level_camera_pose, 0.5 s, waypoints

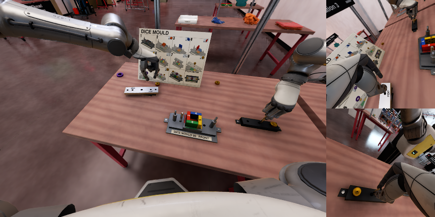R 461 388 282, 0 100 0, -57 0 -82, 0, tips 16 38 134, 18 59 136, 7 47 72, -11 44 64. L -59 314 469, 0 100 0, -87 0 -50, 11, tips 15 -31 135, 16 -70 136, 7 -47 80, -11 -43 71. Base. Camera 466, 0 77 64, 100 0 0
R615597320500600500443500418000t500500500i500500500m500500500r500500500 L485579367500600500413500450011t500500500i500500500m500500500r500500500 B500500500

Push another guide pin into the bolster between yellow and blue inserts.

R613576320t501511496i502489496m500501496r500502497 L485578367500600500413500450010t499500500
